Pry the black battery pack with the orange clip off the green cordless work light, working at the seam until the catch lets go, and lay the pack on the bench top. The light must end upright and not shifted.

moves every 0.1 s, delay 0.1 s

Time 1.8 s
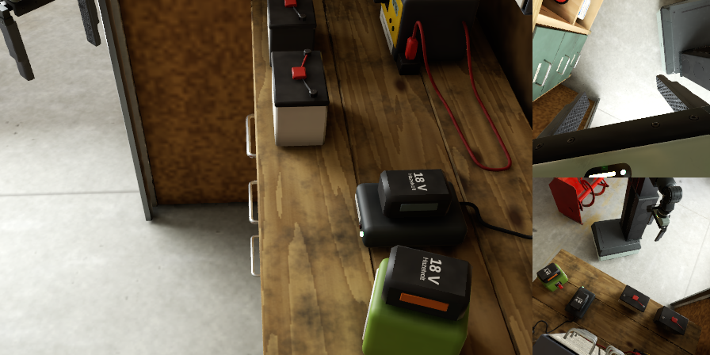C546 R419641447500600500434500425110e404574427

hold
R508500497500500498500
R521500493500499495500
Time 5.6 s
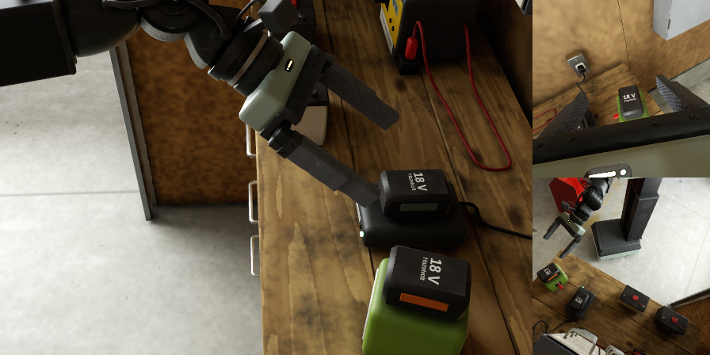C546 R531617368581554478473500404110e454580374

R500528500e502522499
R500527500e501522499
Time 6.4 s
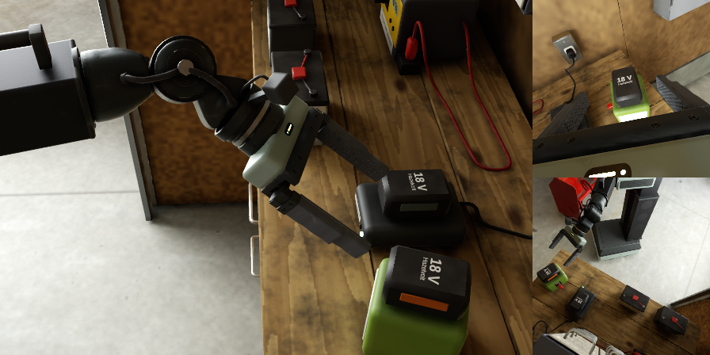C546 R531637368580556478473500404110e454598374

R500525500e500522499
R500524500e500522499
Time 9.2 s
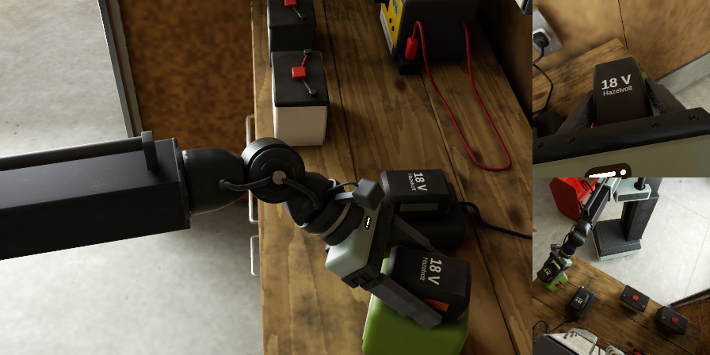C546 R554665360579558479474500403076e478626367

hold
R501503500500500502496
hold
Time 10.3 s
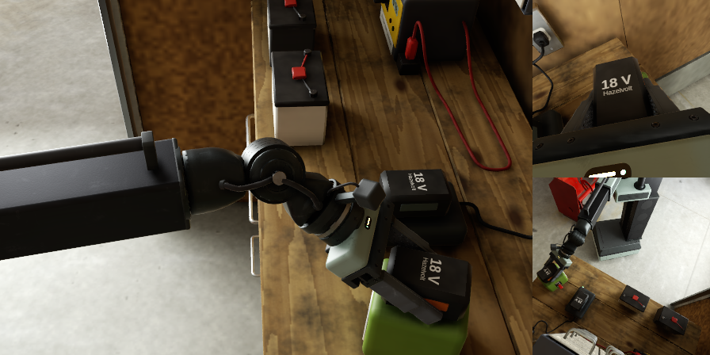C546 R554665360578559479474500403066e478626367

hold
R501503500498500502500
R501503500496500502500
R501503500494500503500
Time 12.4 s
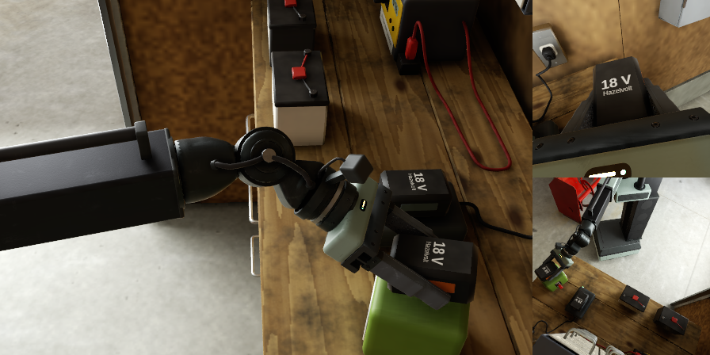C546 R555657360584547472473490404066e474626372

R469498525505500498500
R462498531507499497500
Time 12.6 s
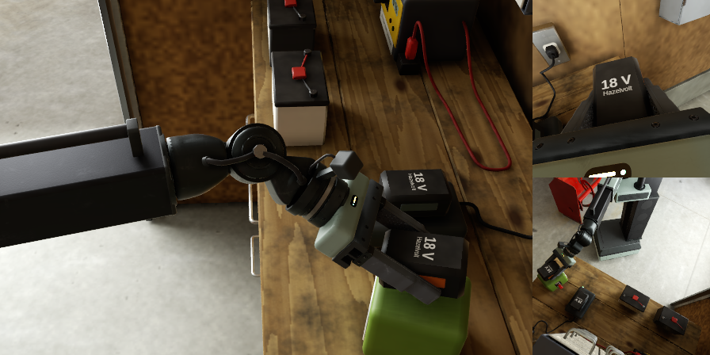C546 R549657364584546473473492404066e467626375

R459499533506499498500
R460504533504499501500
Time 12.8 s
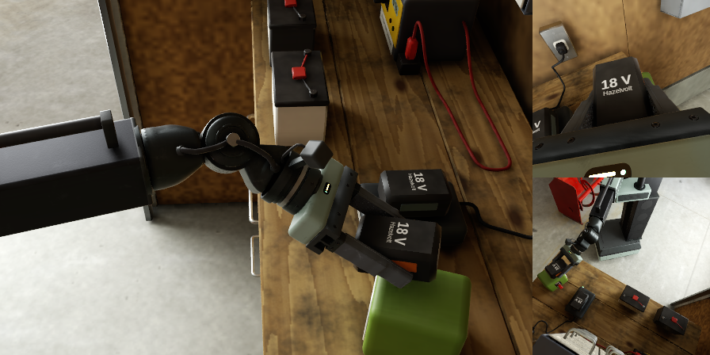C546 R543657369585546475473497404066e462626377

R467513527503499506500
R474521519503500510500
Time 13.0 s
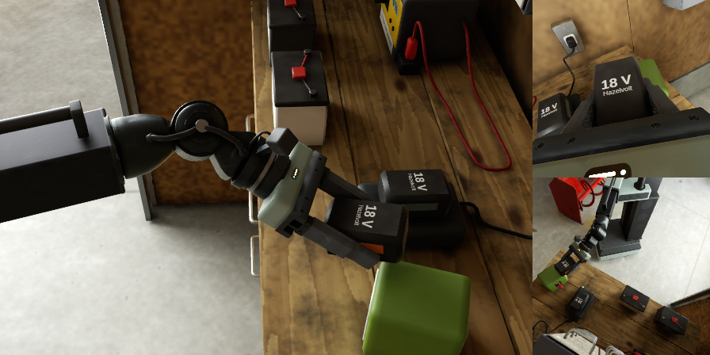C546 R534657376585547477474500403066e454626381

R481519514503500510500
R486513511502500507500
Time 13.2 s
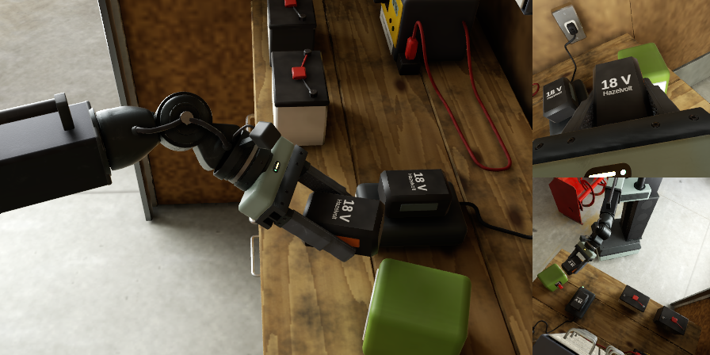C546 R528661380582553478474500403066e450626384

R491506507
hold
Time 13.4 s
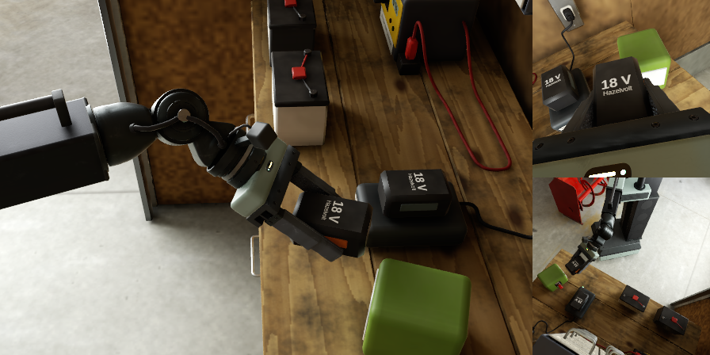C546 R524665383579558479474500403066e449626386

hold
hold
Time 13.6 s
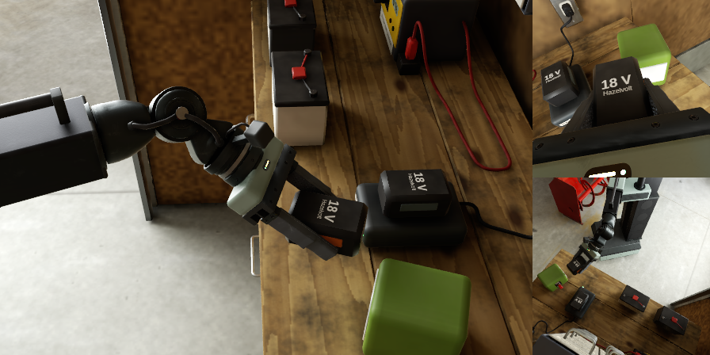C546 R524665383579558479474500403066e449626386

R500501500
R500506500e500507499
R500514500e500515499
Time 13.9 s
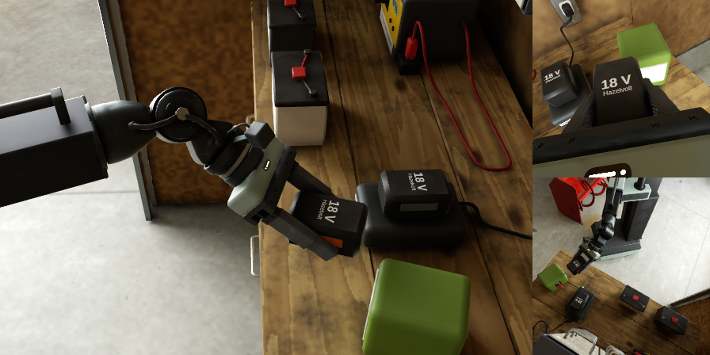C546 R524665383579558479474500403066e449627386

R500522500e500520499
R499527500e502523499
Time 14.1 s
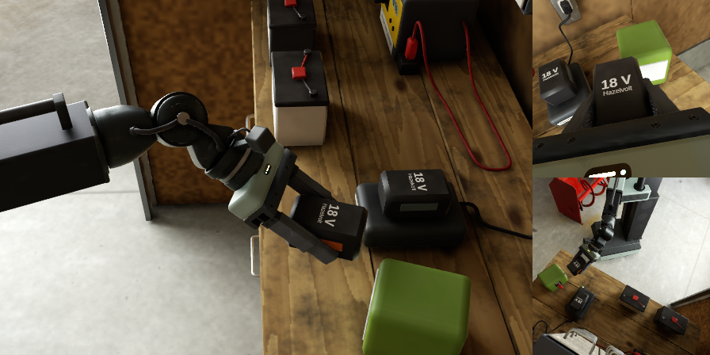C546 R524669383579558479474500403066e449631386

R499528500e502523499
R499526500500500499500e501522499
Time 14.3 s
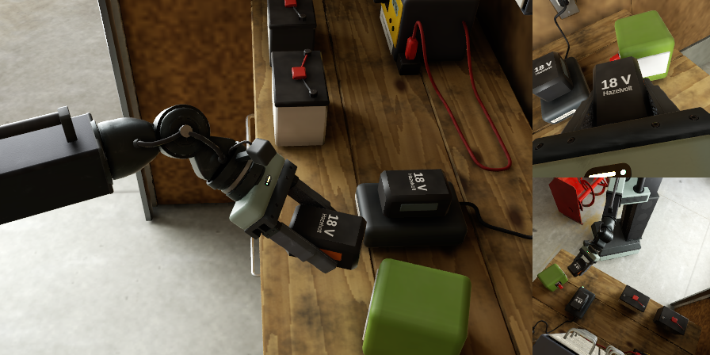C546 R524673383578559479474500403066e449634386

R500524500e500522499
R500524500e500522500
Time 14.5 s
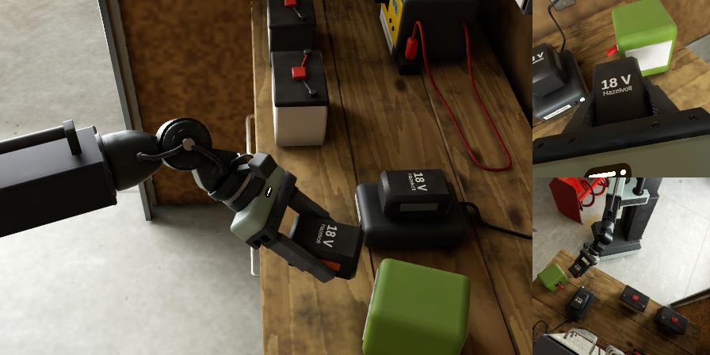C546 R524680383578560479474500403066e450641386

R499524500e500522500
R499524500e499522500
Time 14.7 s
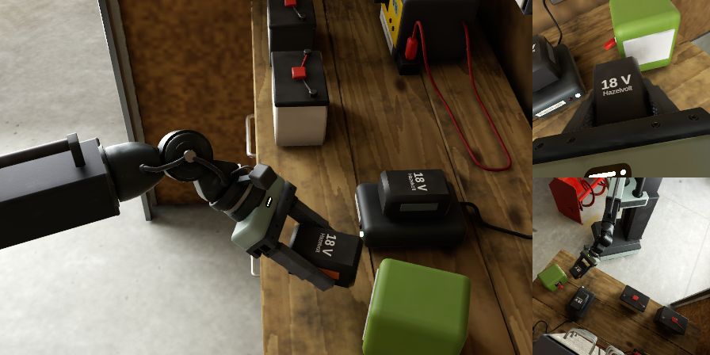C546 R524685383578560479474500403066e450646386

R499520500e498522500
R500514500e497518501
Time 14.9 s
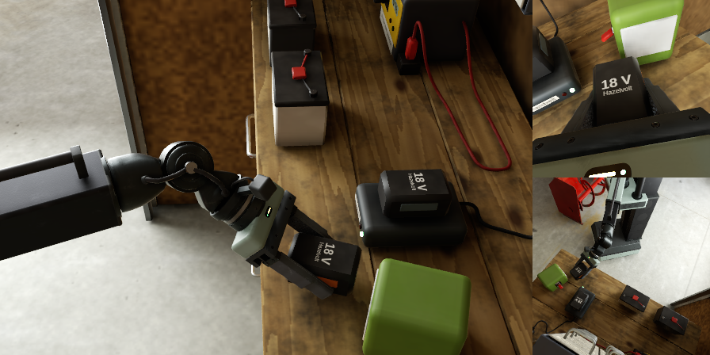C546 R524690383578559479474500403066e449651386

Re499508500
hold
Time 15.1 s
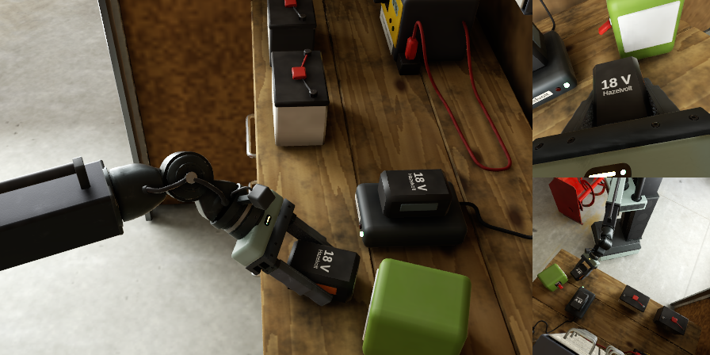C546 R524692383578558479474500403066e449653386

hold
hold
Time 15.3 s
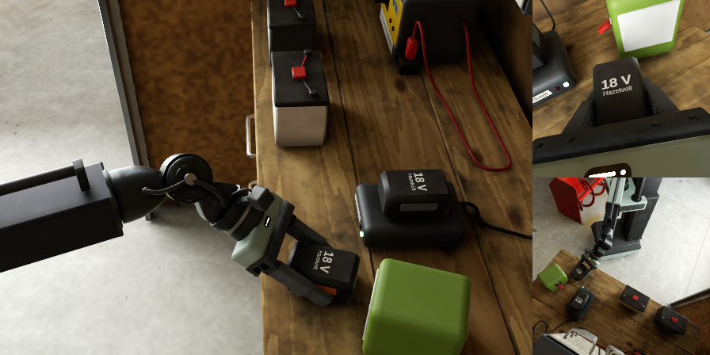C546 R524692383579558479474500403066e449653386

R499499500500500500518
R500500500
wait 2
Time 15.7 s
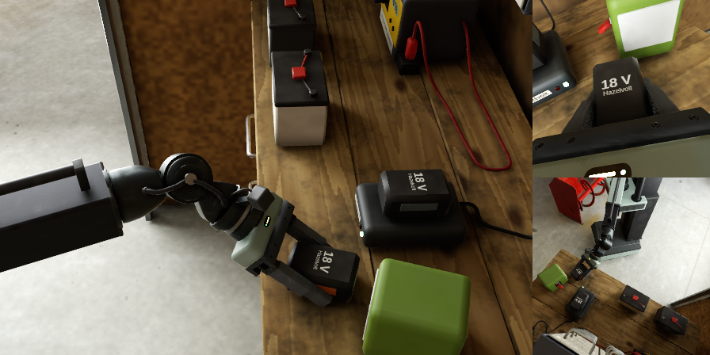C546 R524692383578558479474500403066e449653386

hold
hold
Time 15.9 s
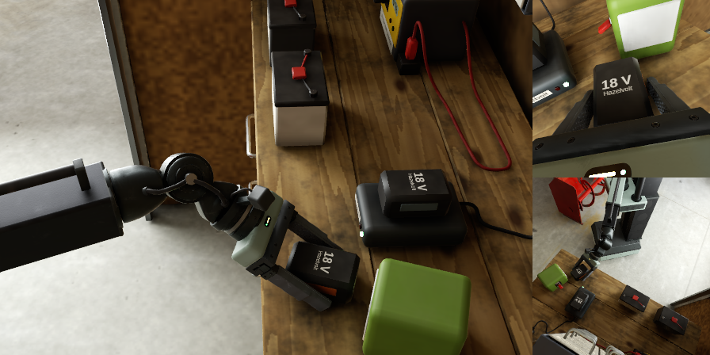C546 R524692383579558479474500403084e449653386

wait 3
R500496500e500497500
R500489500e500490500
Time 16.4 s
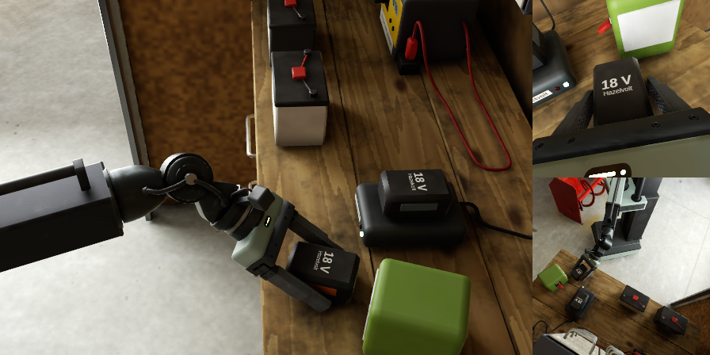C546 R524692383579558479474500403084e449653386

R500481500e499482500
R500476500e499478500
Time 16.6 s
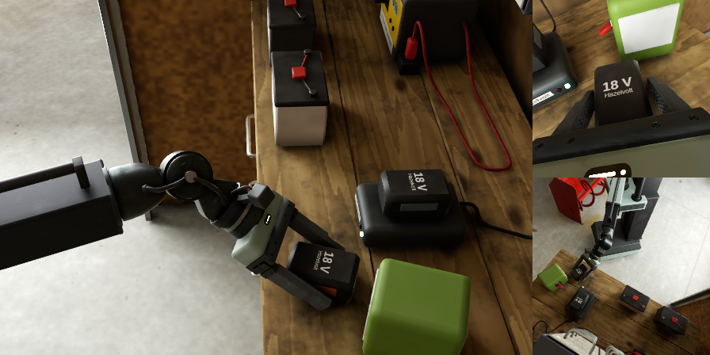C546 R524689383579558479474500403084e449649386

R500471500e497477500
R500472500e497478500
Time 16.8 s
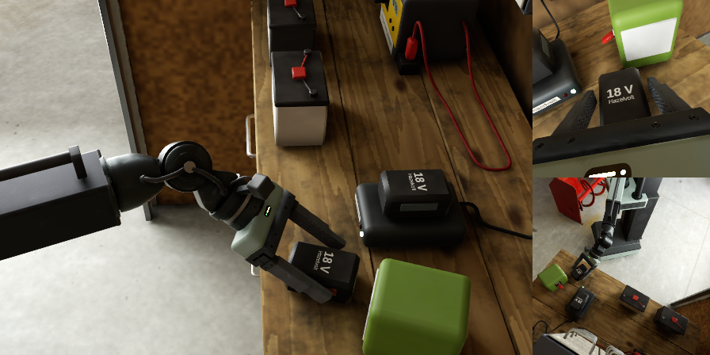C546 R524684383579558479474500403084e449644386

R499473500e498478500
R500474499e499478500
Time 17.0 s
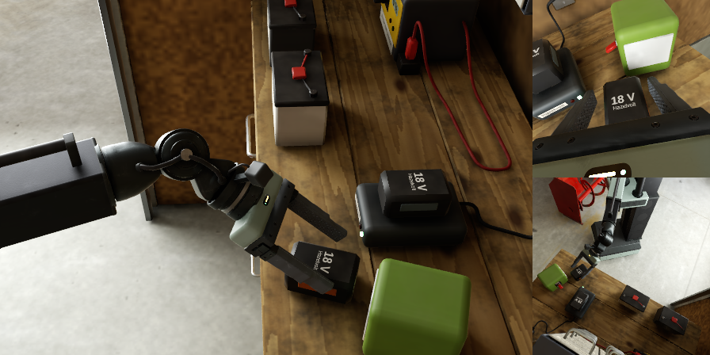C546 R524680383579557479474500403084e449641386

R500474499e499478500
R500475500e500478500
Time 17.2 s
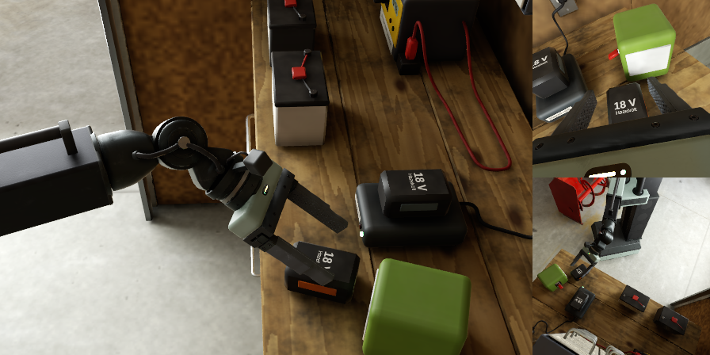C546 R524675383580557479474500403084e448636386

R500474500e499478500
R500475500e500478500
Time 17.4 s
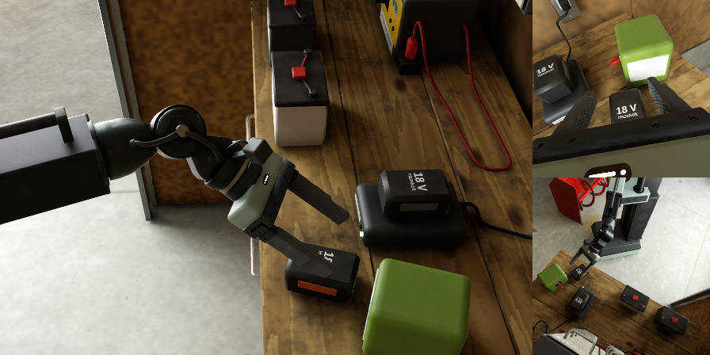C546 R524670383580557479474500403084e448631386

R500478500e501478500
R500483500e503479500
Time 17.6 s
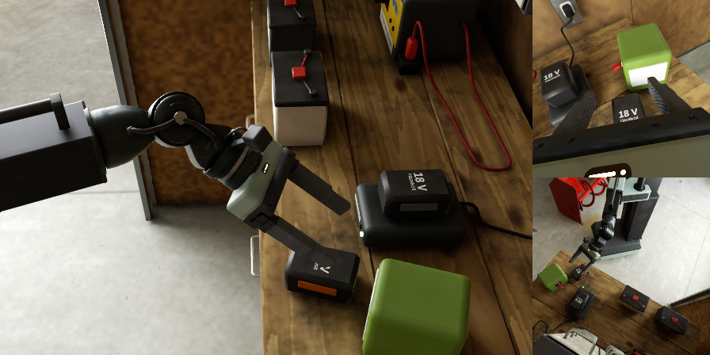C546 R524663383579557479474500403084e449624386

R500490500e502488500
hold
